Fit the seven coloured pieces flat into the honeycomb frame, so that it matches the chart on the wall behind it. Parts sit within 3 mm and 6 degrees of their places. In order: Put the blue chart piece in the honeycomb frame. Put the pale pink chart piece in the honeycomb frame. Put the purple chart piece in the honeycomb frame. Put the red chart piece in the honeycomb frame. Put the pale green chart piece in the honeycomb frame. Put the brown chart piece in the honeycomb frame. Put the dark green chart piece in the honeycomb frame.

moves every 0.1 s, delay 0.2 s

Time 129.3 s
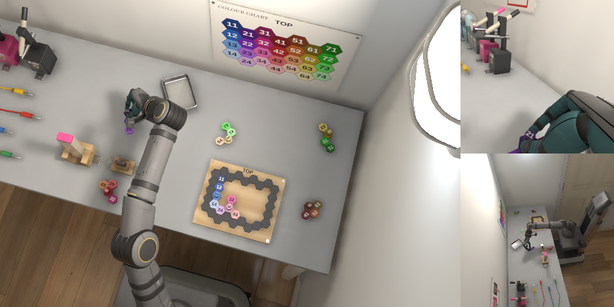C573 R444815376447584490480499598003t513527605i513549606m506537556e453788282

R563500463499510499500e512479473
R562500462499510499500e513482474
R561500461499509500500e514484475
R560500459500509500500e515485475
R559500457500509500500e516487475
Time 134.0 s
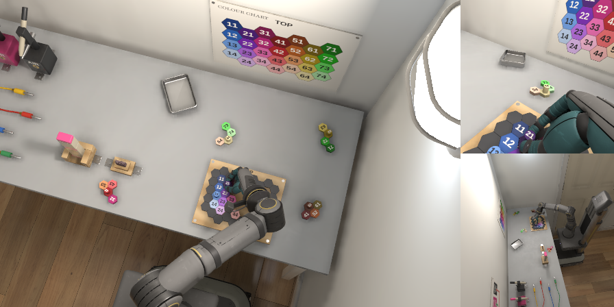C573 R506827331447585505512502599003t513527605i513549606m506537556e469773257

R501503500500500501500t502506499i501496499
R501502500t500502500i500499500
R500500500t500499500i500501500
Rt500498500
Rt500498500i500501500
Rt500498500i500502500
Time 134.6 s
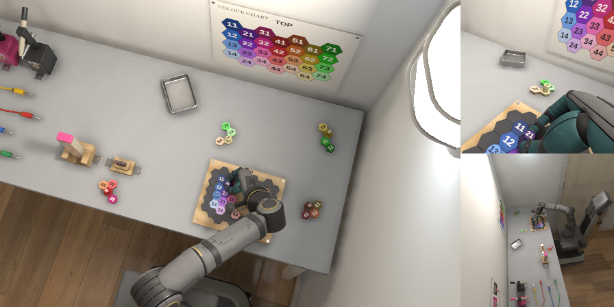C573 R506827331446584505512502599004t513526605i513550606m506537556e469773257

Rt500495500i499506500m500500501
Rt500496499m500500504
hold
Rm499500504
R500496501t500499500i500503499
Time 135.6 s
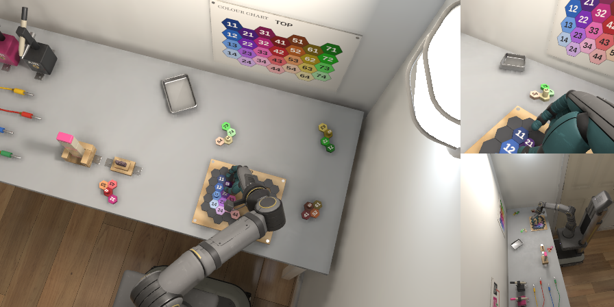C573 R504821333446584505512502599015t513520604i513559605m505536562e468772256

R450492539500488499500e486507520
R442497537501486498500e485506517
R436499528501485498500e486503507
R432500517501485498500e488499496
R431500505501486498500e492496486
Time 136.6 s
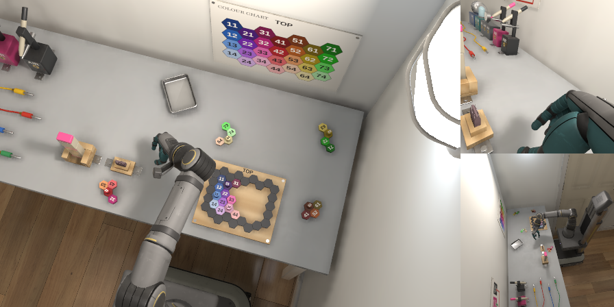C573 R452816346454588486472501596015t512519604i512559606m505536562e465771250

R462503468501490499500
R472506475501494499500
R483508484500497499500
R492506492
hold
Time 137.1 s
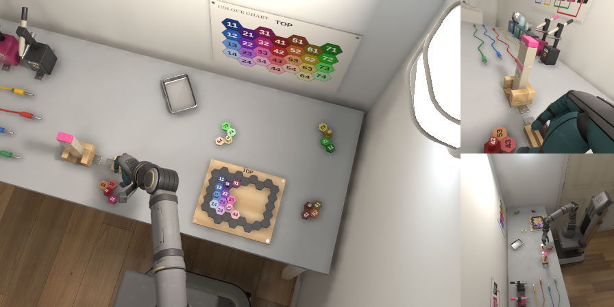C573 R433818331458589481458500591015t512519604i512559606m505536562e480772241

hold
hold
hold
R496506499
R492512498
R488518496
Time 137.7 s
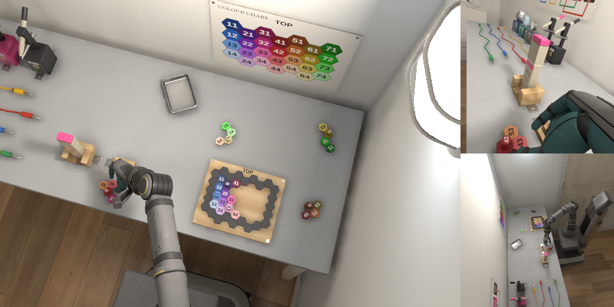C573 R431819330459589480457500590015t512519604i512559606m505536562e480772240

R488519496t500503500i500497500
R489517496500499501500i501495499
R491514496t500502500i500497500
R494510497t500504500i500495500
R496507498t500504500i500496500
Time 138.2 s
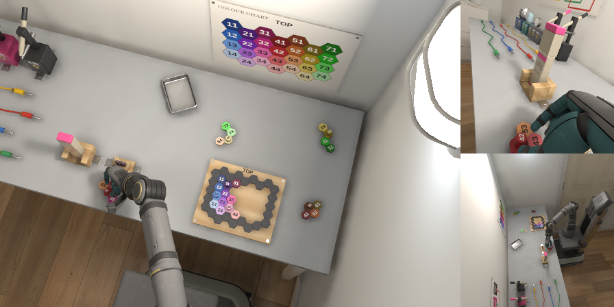C573 R426827328458589479456500590011t513522604i513556605m505536562e479772241

R498504499t500504500i500494500
Rt500504500i500495500
Rt500504500i501495500
Rt500501500i500498500
Rt500503499i501495498m500500499
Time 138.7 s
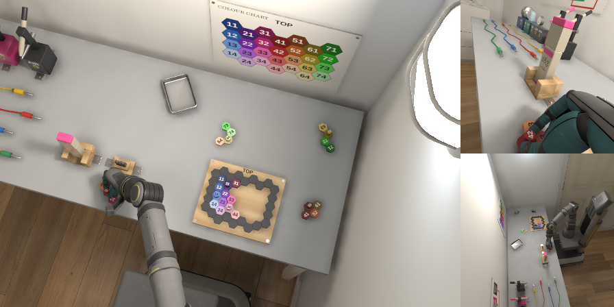C573 R424829327458589479456500590004t513526605i513550606m505536562e479772241

Rt500505498i501493497m500500497
Rt500507498i501492498
R501498500i501494498m500500497
R502487500t501507498m500500497
R505476500500502500500i501494498
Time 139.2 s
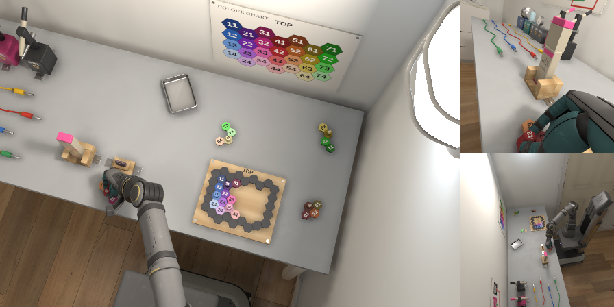C573 R424829327458589479456500590003t512526604i513548606m505536559e479772241

R513468499500509500500
R522467498500518500500m500500498
R530475497500526500500
R533485496500531500500
R534494496500533500500
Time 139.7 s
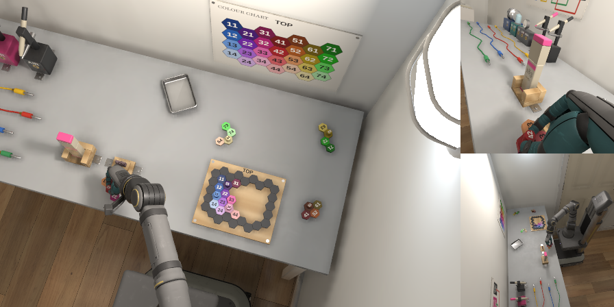C573 R431817327455589488474500597003t513527604i513549605m505537556e484773233

R533498496500533500500
R533500497500533500500
R533500497500534500500
R533501496499534500500
R533500496499534500500
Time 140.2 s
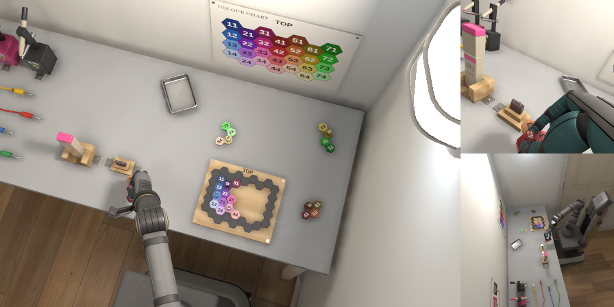C573 R446815326455588512526500597003t513527604i513549605m505537556e480776217

R533500497499534500500
R533500497500534500500
R533501497500534500500e475501496
R532500497500534500500
R532500497499534500500
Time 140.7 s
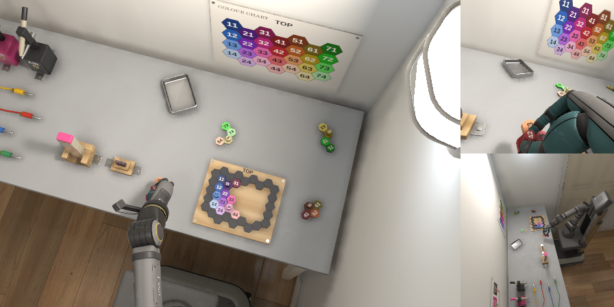C573 R462816325467588533572500569003t513527604i513549605m505537556e467777211

R532500498499534500500
R532500498500534500500
R532500498500534500500
R532500498500534500500
R532500498500534500500
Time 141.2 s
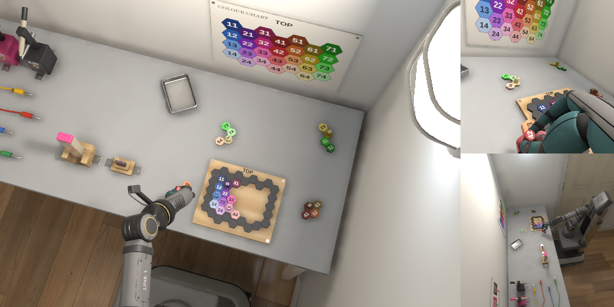C573 R477816324489589545597501522003t513527604i513549605m505537556e458775216

R531500499500534500500
R531500499500534500500
R532500499499533500500
R532500499499533500500
R532501499500534500500
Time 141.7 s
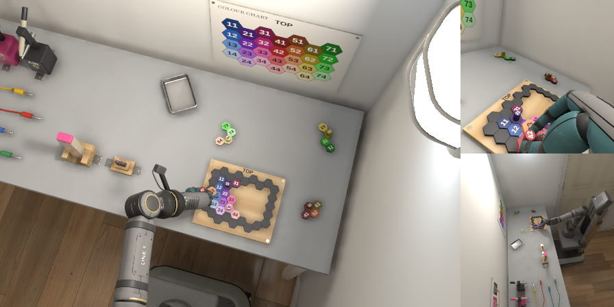C573 R492816323513589544595501469003t513527604i513549605m505537556e457772230

R532501500500534499500
R533502500500533499500
R533504500500531500500
R529509499500524500500
R523512499500515500500
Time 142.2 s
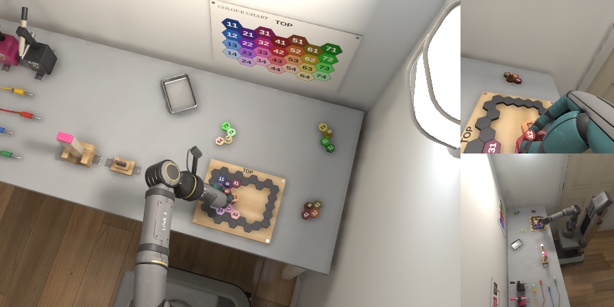C573 R507816322534589531566501425003t513527604i513549605m505537556e468771248

R513510499500507500500
hold
hold
hold
R501502502495500501500
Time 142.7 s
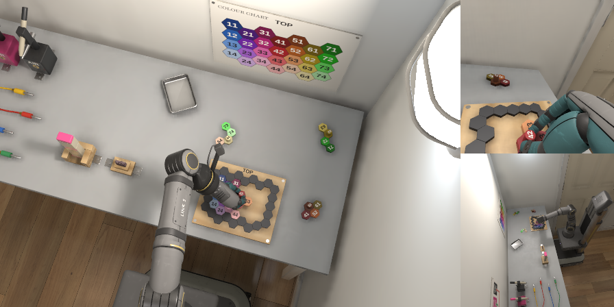C573 R513820322538589526555501417003t513527604i513549605m505537556e472772253

R501504503491501503500
R501506504487501504500
R501506504487501505500t502506499m500501499
R501506503487501505500
R501506503488502504500
R501506502492501503500
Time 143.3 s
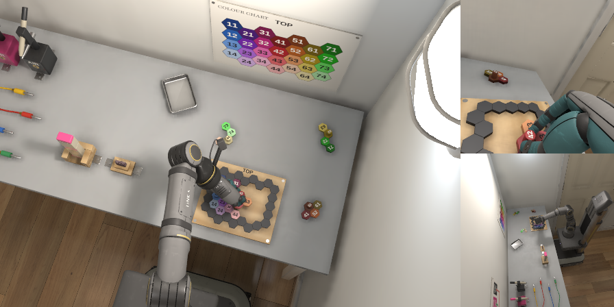C573 R513822323533594511554491417003t513527604i513549605m505537555e477775261

R501507501
R501505500
R501504500
R501502501501500499500
R500502501503500498500
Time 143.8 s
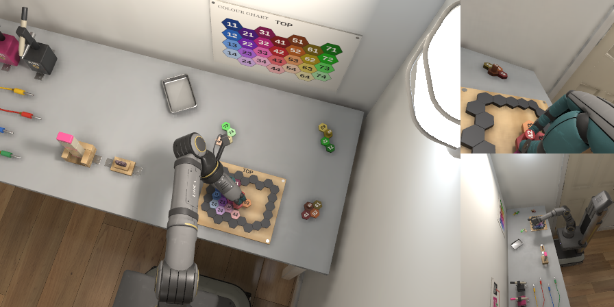C573 R514825323530595502554485417003t514527604i513549606m505538555e479776264

R500501500507500497500
R499502498510500495500
R499503497512500494500
R499503496512500494500t499506498i501493498
R499504497510500496500
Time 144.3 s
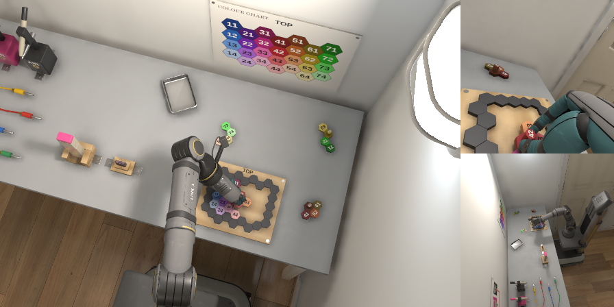C573 R513825323535593511553490416003t515527604i513549606m505538555e476774260

R499504497507500497500
hold
Rt496505499
hold
hold
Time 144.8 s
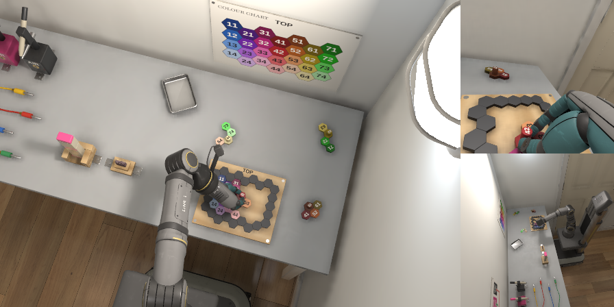C573 R513826322540589523553498415002t516528604i513548606m505538555e473773256

R503499499501497506500
R505497498503495511500
R505497497503495510500t495505499i501493498
R503498499501498504500t499504499i501496499
R499501500499499495500t501502499i501498499
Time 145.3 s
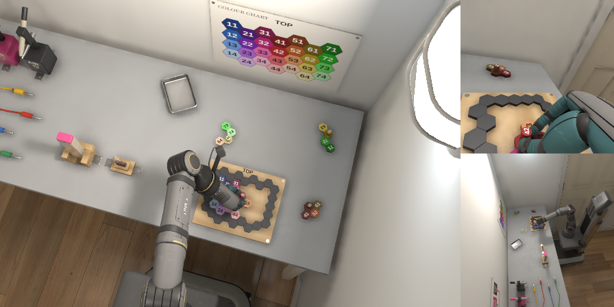C573 R514826322532591526556504417000t513530604i514544604m505538555e472772252

R497503501498500489500t501499501i500502501m500499508
R497503501498500490500t500501501i499500501
hold
Rt500504500i500498500
Rt500504500
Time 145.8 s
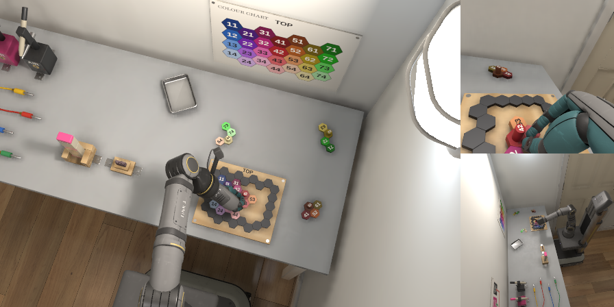C573 R513826322539588526557498418000t513532604i514544605m505536562e472772253

Rt500496500i499506500
Rt500490500i499512500
Rt500487500i499515500
hold
Rt500494500
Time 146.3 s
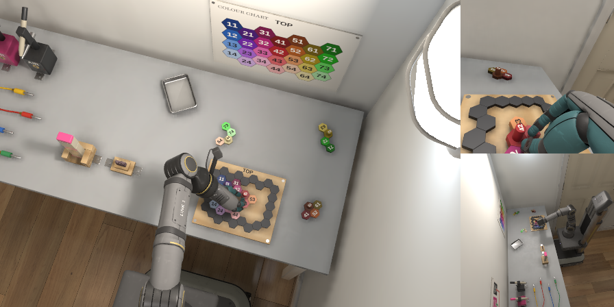C573 R513826322539588525557498418006t513526605i513553605m505537563e472772253

Rt500496500
hold
Rt500497500
R499497499t500497500
R493488496t500497500
R488480492
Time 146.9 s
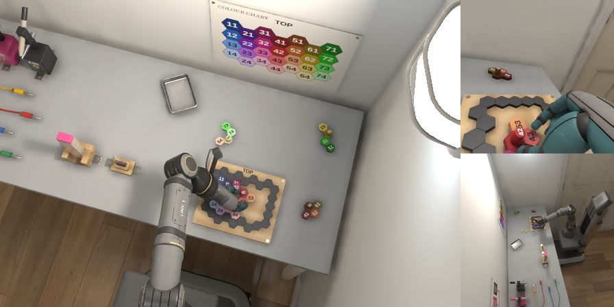C573 R513826321539588525557498418016t513520604i513559605m505537563e472772253

R485476491t500501500
R487479491
R493487495
hold
hold
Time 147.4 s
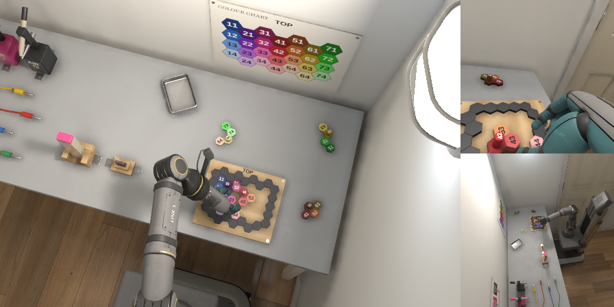C573 R508817318539588526557498418016t513519604i513559605m505537563e468771248

hold
R504498498504490501500
R509496497509481502500
R513496494513474503500
R514498495512474504500
R510500496508482503500
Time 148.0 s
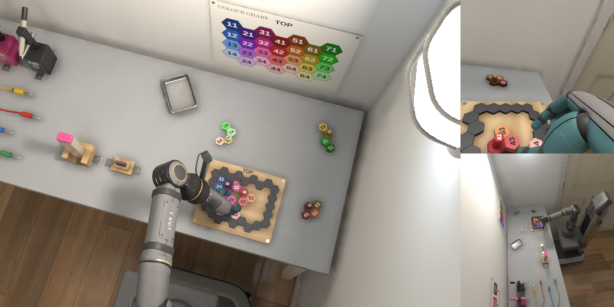C573 R509816317533587537568504427016t513519604i513559605m505537563e462771238

R505500498504491502500
hold
hold
R501500501
R501501502
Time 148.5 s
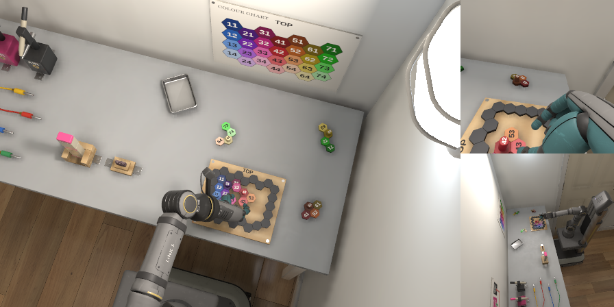C573 R512816317521584551582513444016t513519604i513559605m505537563e457772231

R503506505
R505511510
R508516513
R508518515t500502500i500497500
R507517513t500503499i500496499m500500499
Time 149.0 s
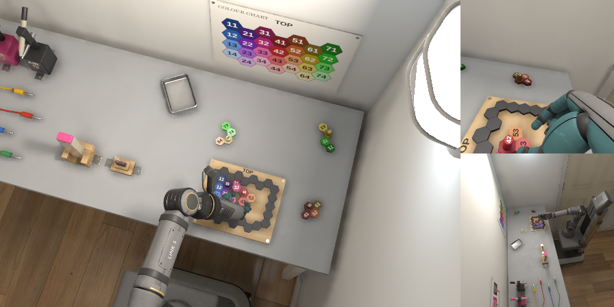C573 R513820319521584550582513444016t513519604i513559605m505537563e459771234

R506514511t500501500i500498500
R504510508t500504500i500496500
R503507506t500503501
R502504504t500503500i500496500
Rt500504500i500495500
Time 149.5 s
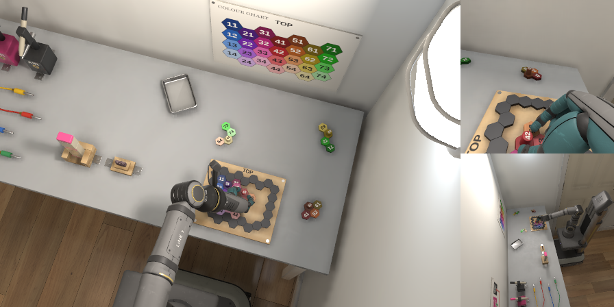C573 R516826324521584550582513444009t513523604i513555605m505537562e463771239

Rt499505500
Rt500504500i501495500
Rt499500500
Rt501503499i501496499
Rt501506498i501494498m500500497
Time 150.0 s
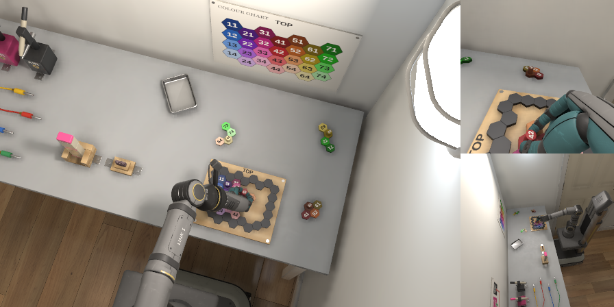C573 R516826325521584550582513444004t513527605i513550606m505537562e463770240

R500499500500501500500
R500497501497505499500t500508498i500494498
R500494501493509498500m500500497
R501494501491511497500t501507498
R501494498490512497500m500500497
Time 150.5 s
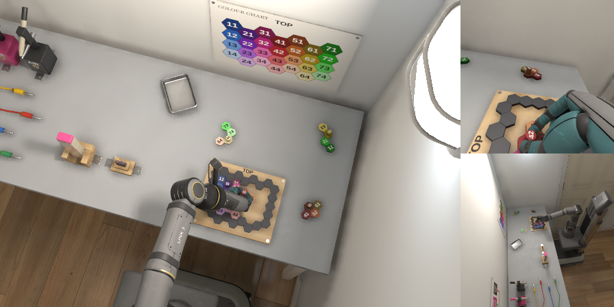C573 R516825325525585546579510439003t513528604i513549605m505537559e465770242

R502497494492510497500
R503499492494508498500
R504501492
R504503494498502500500
R503505496
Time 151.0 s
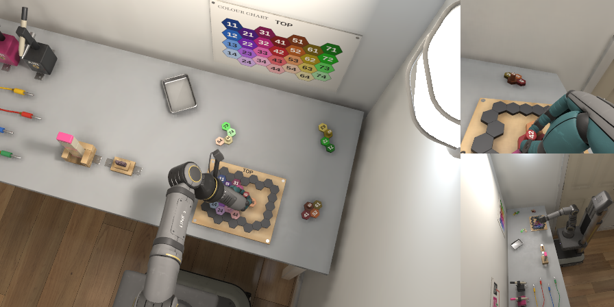C573 R517824322534588532569500428003t513528604i513549605m506537556e469771248

R501506498
R501506500
R500504501
hold
hold
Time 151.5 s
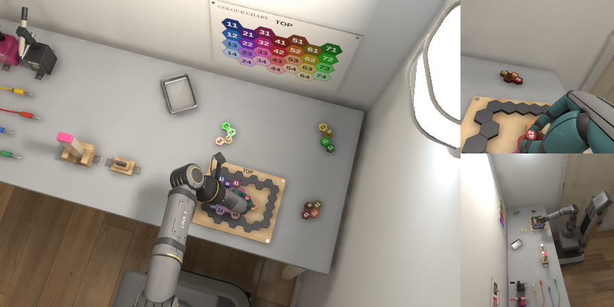C573 R518826321534589531569499428003t513528604i513549605m506537556e469771248

R501500500
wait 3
R499500501499499499500
R498500501498498498500
R496501502
R496501502
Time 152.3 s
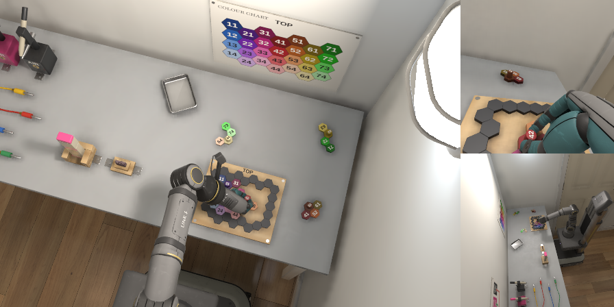C573 R517826321534589531569498428003t513528604i513549605m506537556e469771248

R494500502499500500500
R493500502
R493500502
R494501503t500504499i501492498m500500499
R494501503
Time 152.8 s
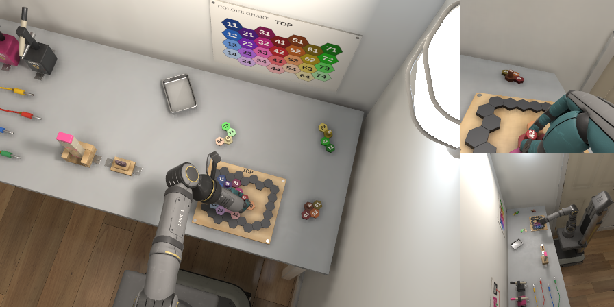C573 R515827321535589530570496429002t514529604i513551606m506537556e469771249

hold
Ri502489497
Rt499501500
hold
hold
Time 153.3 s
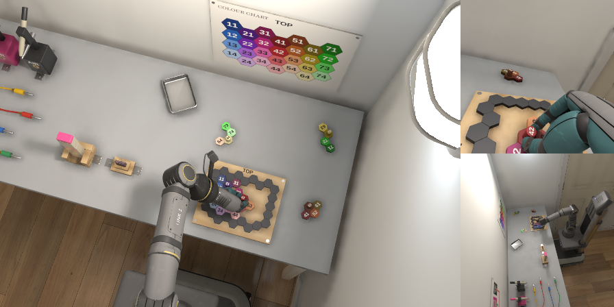C573 R514826321535589530570496429001t513531603i513554607m506537555e469771249

R501501502t500503499
R505501501500499501500
R509501500500496503500
R511500499500492504500i501490497
R510499499499490505500t501503499i501492498
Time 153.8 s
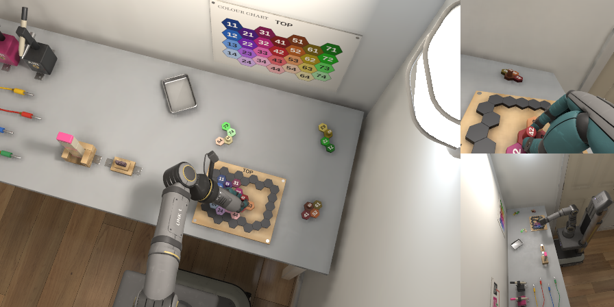C573 R515827321535589530570496429001t512531603i513553606m506537555e469771248

R507499499499490505500t501502499i500495498m500500501
R504499500t501504499
R503499500500497501500m500500502
R501500500
hold
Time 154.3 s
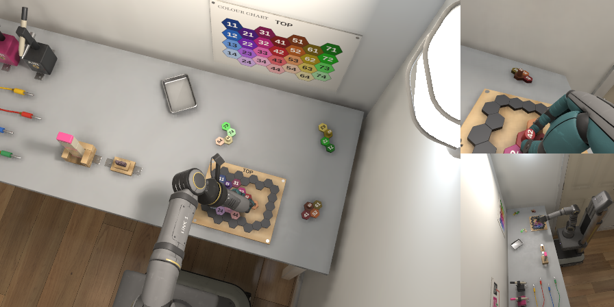C573 R518826321525591533579500438002t513528604i513551605m506537556e467771245

hold
R500500500500498502500
R501500500500495504500
R501500499500493506500
R501500499500493506500
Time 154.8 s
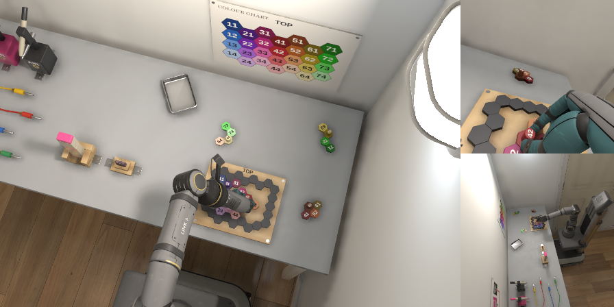C573 R518827321523592533580501440002t513529604i513551605m506537557e466771244

R501500499500493506500
R501500500500494506500
R500499500500495504500
hold
hold
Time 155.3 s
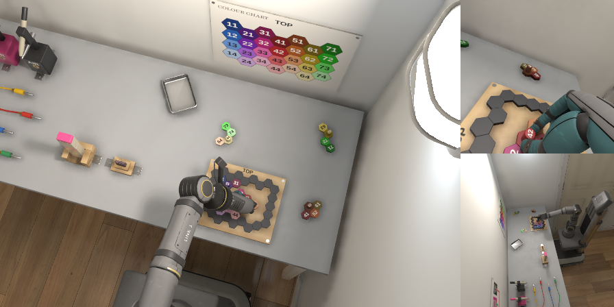C573 R517827321511593535586509449002t513529604i513551605m506537557e465770242

hold
R500501501
R500501502499501500500
R499501503
R498500503
R497500501500502501500
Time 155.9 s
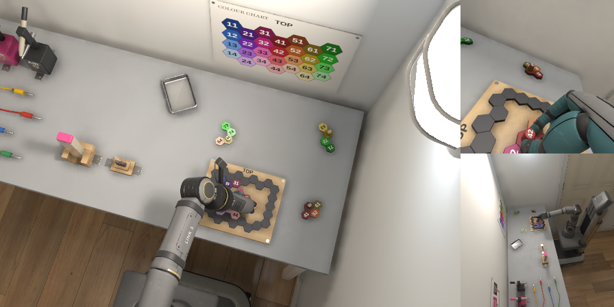C573 R517827321510593534586509450002t513529604i513551605m506537557e465770242

R496500501500504501500
R494500501500505500500
R493500501500506500500
R493500500500505500500
R494500500500505500500
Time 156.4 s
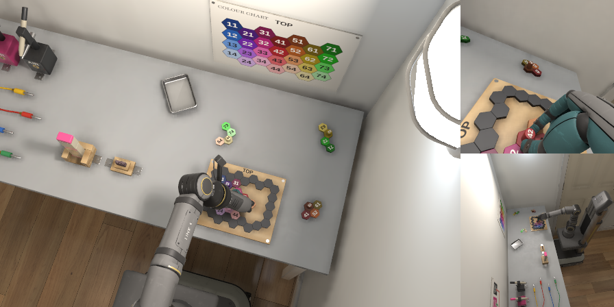C573 R515827321511594534583509445002t513529604i513551605m506537557e466771243

hold
hold
hold
R501501501
R500502501t500503499i501496499
R500502501t500501500i500499500
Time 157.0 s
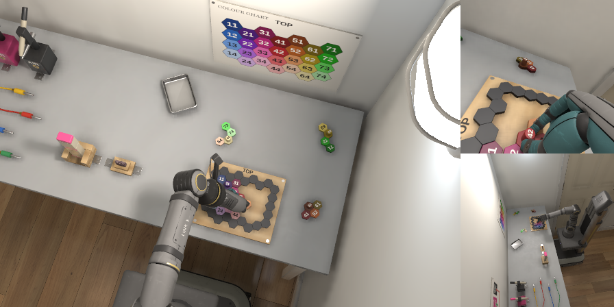C573 R513827321513593533580509441002t513529604i513551605m506537557e466771244

Rt500499500i500501500
Rt500499500i500501500
Rt500498500i500502500
Rt500497500i499503500
Rt500495500i499506500m500500501
Ri499506500m500500502
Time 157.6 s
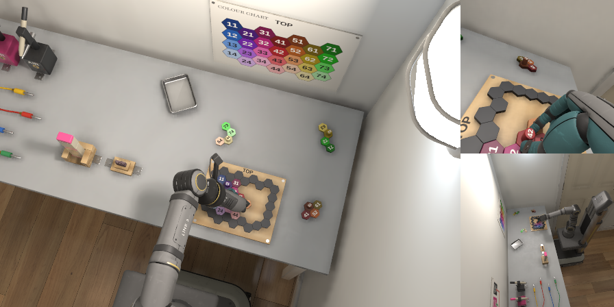C573 R513827322513593533580509441005t513526604i513552605m506537557e467771244

Ri500506500
Rm500500502
R501500501t500499500m500500502
Ri500502500
Rm500500502
hold
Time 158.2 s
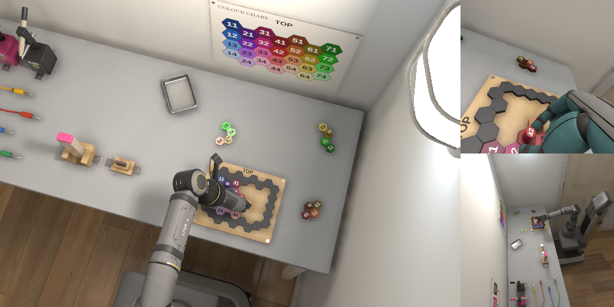C573 R513827322513593533580509441013t512522604i513559605m506537560e467771244

R500494500t500498500i499503500
R500483501m500500501
R499474506500497499500i500501500
R498471512501492498500i500498500
R496477522502487497500
R494486531503483495500i500498500
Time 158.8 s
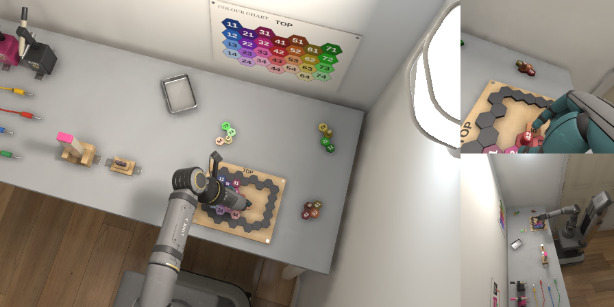C573 R513821323513593533581509443016t512520604i512561605m506537562e466771244

R492495541504478494500
R491499549506474493500
R490501552507472494500
R490502550507473495500
R491504542506478496500
